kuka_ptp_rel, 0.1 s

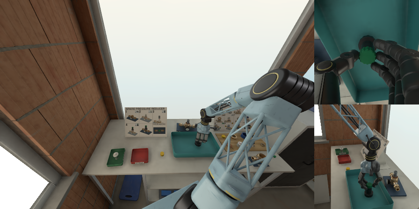R joints 76 36 39 117 -37 39 -157, 467 -410 95, 0 -1 -100, -81 58 -1, 35, tips 0 -28 176, 30 23 177, 0 30 179, -30 22 178. Torso joints 546. Camera 24 171 857, 78 -30 -55, -36 -93 0

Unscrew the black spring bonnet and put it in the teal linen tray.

PTP_REL {A1 -0.42, A2 0.12, A3 -0.32, A4 0.05, A5 -0.36, A6 -0.37, A7 0.43}
GRIP(20.2)
SET_thumb({thumb_x 0.0, thumb_y -2.3, thumb_z 0.2})
SET_middle({middle_x 0.0, middle_y 3.9, middle_z 1.0})
